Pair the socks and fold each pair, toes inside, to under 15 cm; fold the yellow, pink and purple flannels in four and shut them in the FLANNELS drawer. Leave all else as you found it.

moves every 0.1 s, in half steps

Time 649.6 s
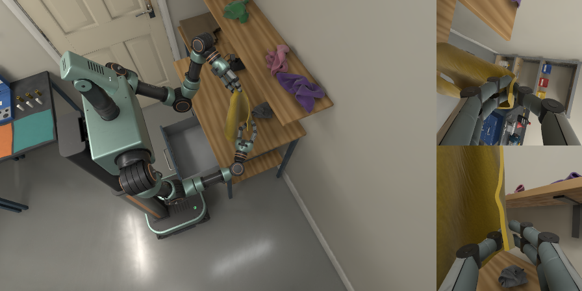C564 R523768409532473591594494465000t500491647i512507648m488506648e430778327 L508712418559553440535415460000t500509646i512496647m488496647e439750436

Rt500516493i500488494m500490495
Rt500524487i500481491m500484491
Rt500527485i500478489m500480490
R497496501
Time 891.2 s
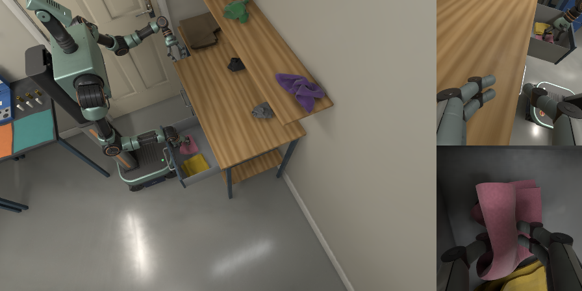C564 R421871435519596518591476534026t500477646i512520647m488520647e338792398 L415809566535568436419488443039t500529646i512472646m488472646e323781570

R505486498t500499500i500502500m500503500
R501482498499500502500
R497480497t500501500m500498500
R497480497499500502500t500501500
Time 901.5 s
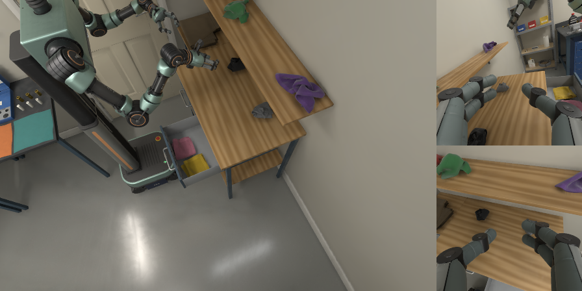C564 R481714461559564550565499424037t500472646i512526647m488527647e397732404 L425733543567517427428537442036t500527646i512474647m488474647e311736562

B527452500
B530447500
B533443500
B532445500
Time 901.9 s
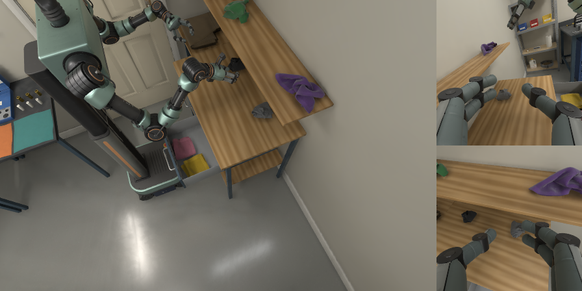C564 R504715442558564550565500424037t500472646i512526647m488527647e416732387 L448733524567518428427537442036t500527646i512474647m488474647e330736546

B531447500
B526454500
B522460500
B517470500
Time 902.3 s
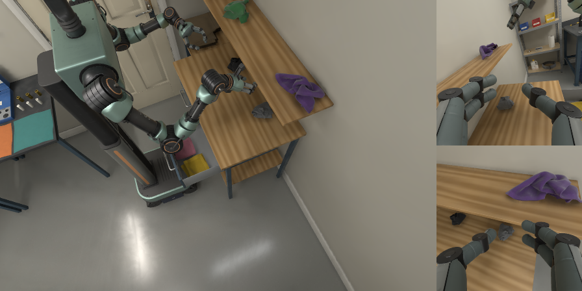C564 R521715428558564550565500424037t500472646i512526647m488527647e434732372 L465733510567518428427537442036t500527646i512474647m488474647e348736531

B511481500
B504492500
B502491500
B504480500
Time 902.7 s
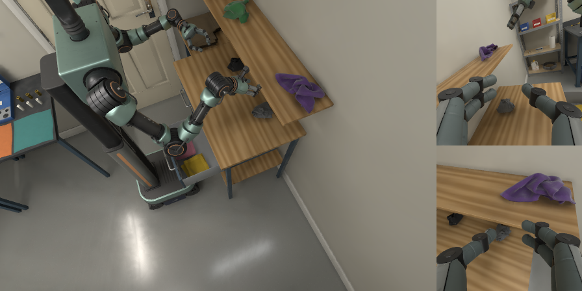C564 R523714426559564550565500424037t500472646i512526647m488527647e439732368 L467733508567517427427537442036t500527646i512474647m488474647e353736527

B508465500
B511452500
B513443499
B514439499
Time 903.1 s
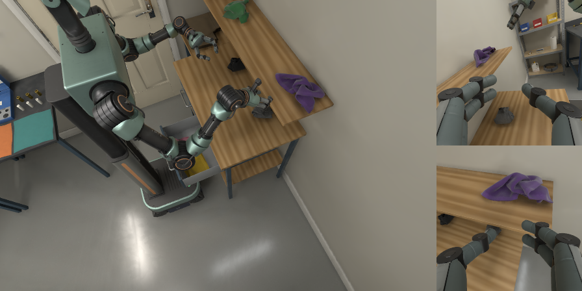C564 R536715406558564550565500424037t500472646i512526647m488527647e449732351 L480733488567517427427537442036t500527646i512474647m488474647e364737510

B514439500
B513444500
B511453500
B508464500
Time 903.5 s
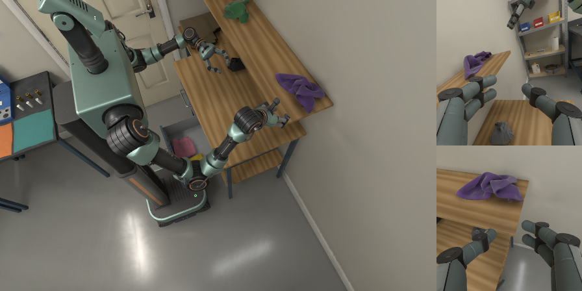C564 R549715386558564550565500424037t500472646i512526647m488527647e463732332 L493733469567518427427537442036t500527646i512474647m488474647e377736490

B506476500
B502490500
hold
R492494510
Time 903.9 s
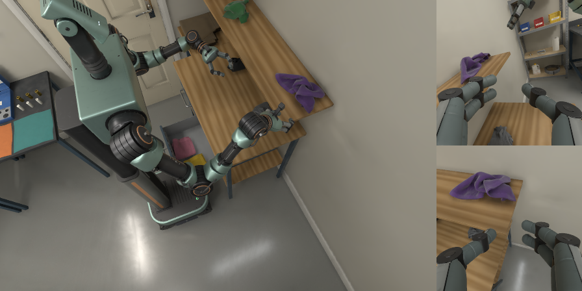C564 R551715383558564550565500424037t500472646i512526647m488527647e466732326 L495733465567518427427537442036t500527646i512474647m488474647e380736485

hold
hold
hold
hold
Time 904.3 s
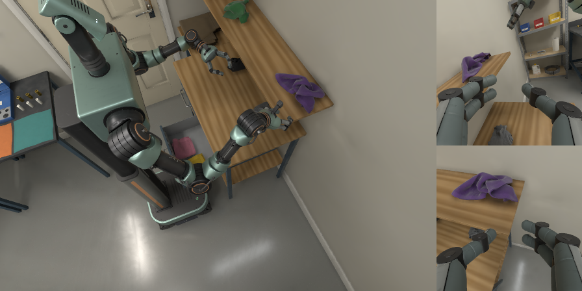C564 R550714384559564550565500424037t500472646i512526647m488527647e466732327 L494733466567517427427537442036t500527646i512474647m488474647e380736485

hold
hold
hold
hold
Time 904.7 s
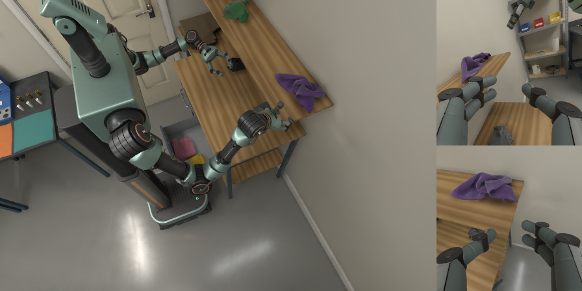C564 R550714384559564550565500424037t500472646i512526647m488527647e466732326 L494733466567517427427537442036t500527646i512474647m488474647e381736485

B503497500
B512488500
B523476499
B530468499
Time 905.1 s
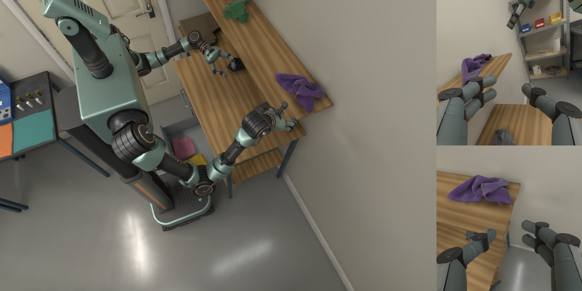C564 R556713381559564549565499424037t500472646i512526647m488527647e472732324 L501732463567517427427537442036t500527646i512474647m488474647e387736482

B531467499
B525473499
B514486499
hold
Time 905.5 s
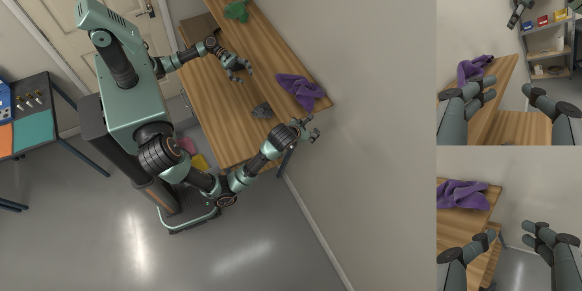C564 R574716371558564550565501424037t500472646i512526647m488527647e486732316 L518733454566518427427536443036t500527646i512474647m488474647e401736475

hold
hold
hold
hold
